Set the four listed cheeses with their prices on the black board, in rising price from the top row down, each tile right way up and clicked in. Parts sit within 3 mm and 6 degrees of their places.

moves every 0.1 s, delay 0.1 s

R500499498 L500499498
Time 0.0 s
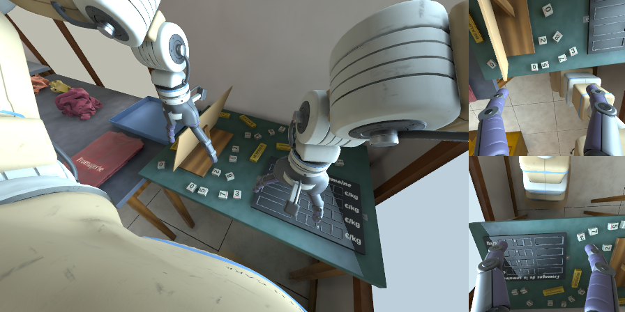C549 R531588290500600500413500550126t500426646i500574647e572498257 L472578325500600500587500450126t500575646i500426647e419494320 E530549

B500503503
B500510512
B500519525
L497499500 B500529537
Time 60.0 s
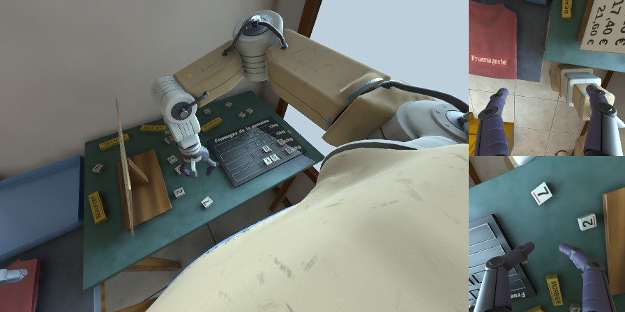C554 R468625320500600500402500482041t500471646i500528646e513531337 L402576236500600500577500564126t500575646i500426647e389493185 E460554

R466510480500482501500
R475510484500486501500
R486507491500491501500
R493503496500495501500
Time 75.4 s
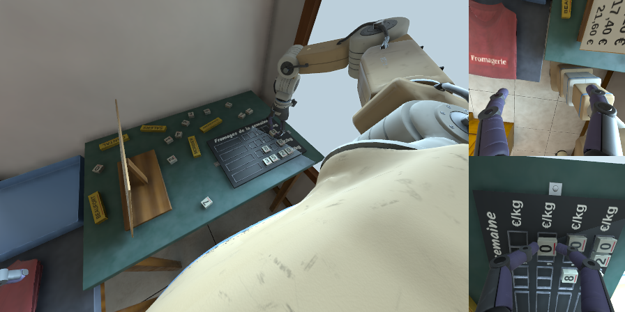C554 R549632382501600499550499413025t500479645i500521646e579535346 L402576236500600500577500564126t500575646i500426647e388493185 E460554

R500505499
R500505499
R500506498
R499507498
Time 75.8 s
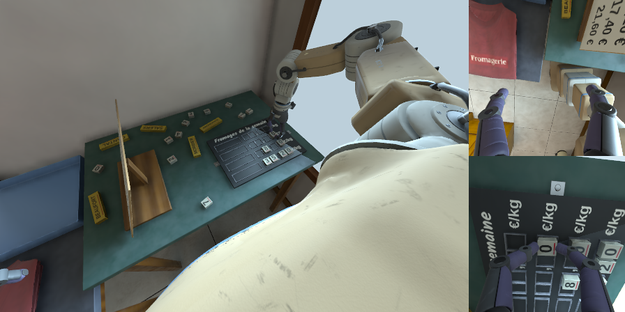C554 R549635382501600499551499414025t500480645i500521646e578537346 L402576236500600500577500564126t500575646i500426647e388493185 E460554

R500506498
hold
hold
hold
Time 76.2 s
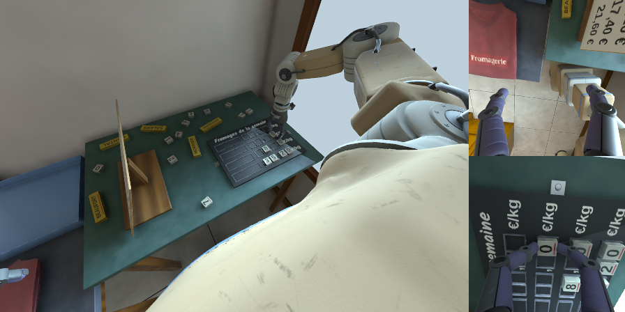C554 R549636383501600500551499414025t500480645i500521645e578537347 L402576237500600500577500564126t500575646i500426647e388493186 E460554

R500502498t500524489i500464482
R500499498t500508497i500486496
R500498498t500499500i500501500
R500495498t500497500i500503500
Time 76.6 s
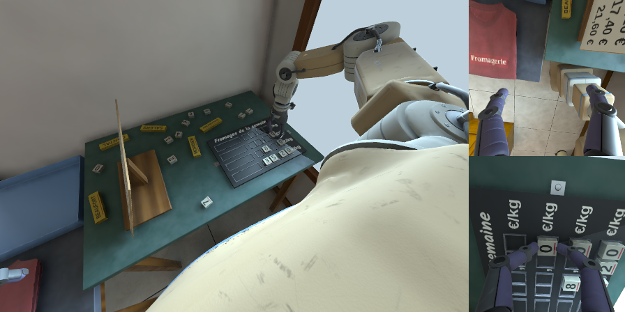C554 R549635382501600499551499414027t500479645i500522646e578537346 L402576237500600500577500564126t500575646i500426647e388493185 E460554

R500488498t500496500i500504500
R499481497
R495477493500496500500i500503500
R488473487500491500500t500497501
